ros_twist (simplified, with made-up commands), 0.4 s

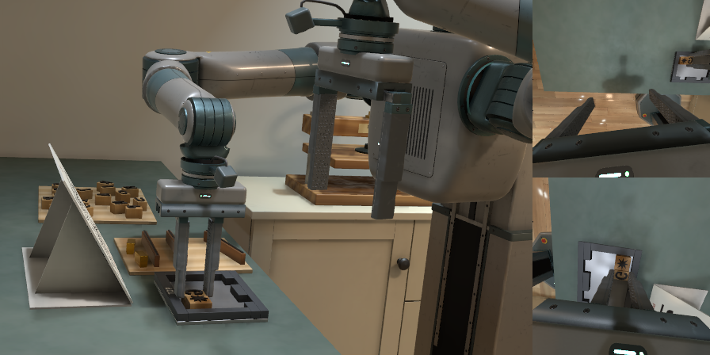R 572 102 35, 0 0 -100, 98 -17 0, 33. L 527 423 261, 0 0 -100, 0 -100 0, 128. Base. Camera 1073 1214 467, -47 -86 -20, -88 46 9

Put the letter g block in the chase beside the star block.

right_twist: {linear: {x: -0.001, y: -0.001, z: 0.000}, angular: {x: 0.00, y: 0.01, z: 0.00}}
right_gripper: {position: 0.048}
left_twist: {linear: {x: 0.000, y: 0.000, z: 0.000}, angular: {x: 0.00, y: 0.00, z: 0.00}}
left_gripper: {position: 0.128}
cmd_vel: {linear: {x: 0.000, y: 0.000}, angular: {z: 0.000}}
